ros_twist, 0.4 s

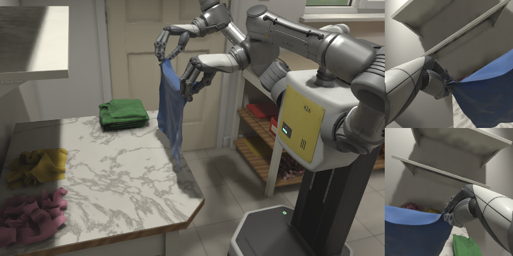R 572 -160 1124, 50 29 -82, 87 -17 47, 0, tips 18 45 133, 25 60 136, 6 62 136, -11 54 132. L 572 81 1103, 47 -8 -88, -88 -4 -47, 0, tips 18 -46 133, 26 -57 136, 6 -56 135, -11 -51 132. Base. Camera 841 865 1457, -30 -82 -49, -95 32 5

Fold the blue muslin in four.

right_twist: {linear: {x: -0.085, y: -0.002, z: -0.010}, angular: {x: -0.07, y: 0.06, z: 0.03}}
right_gripper: {position: 0.000}
right_thumb: {thumb_x: 0.000, thumb_y: 0.000, thumb_z: 0.000}
right_index: {index_x: 0.000, index_y: 0.000, index_z: 0.000}
right_middle: {middle_x: 0.000, middle_y: 0.000, middle_z: 0.000}
right_ring: {ring_x: 0.000, ring_y: 0.000, ring_z: 0.000}
left_twist: {linear: {x: -0.087, y: -0.001, z: -0.004}, angular: {x: 0.02, y: 0.07, z: -0.02}}
left_gripper: {position: 0.000}
left_thumb: {thumb_x: 0.000, thumb_y: 0.000, thumb_z: 0.000}
left_index: {index_x: 0.000, index_y: 0.000, index_z: 0.000}
left_middle: {middle_x: 0.000, middle_y: 0.000, middle_z: 0.000}
left_ring: {ring_x: 0.000, ring_y: 0.000, ring_z: 0.000}
cmd_vel: {linear: {x: 0.000, y: 0.000}, angular: {z: 0.000}}
